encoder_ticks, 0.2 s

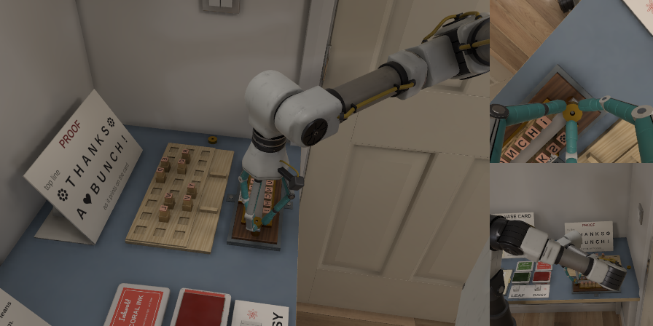R joints 28 63 -63 131 50 -83 26, 377 -261 58, 3 1 -100, 80 60 3, 19, tips 0 -14 199, 14 9 199, -15 9 199. Torso joints 488. Base. Camera 138 265 691, 36 -68 -64, -86 -50 5
2366,2762,1333,3534,2615,1103,2348,19,0,-14,199,14,9,199,-15,9,199,488,0,0,2048

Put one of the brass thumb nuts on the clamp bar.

2319,2735,1390,3532,2596,1063,2721,4,0,-3,195,-3,0,193,4,-2,191,488,0,0,2048
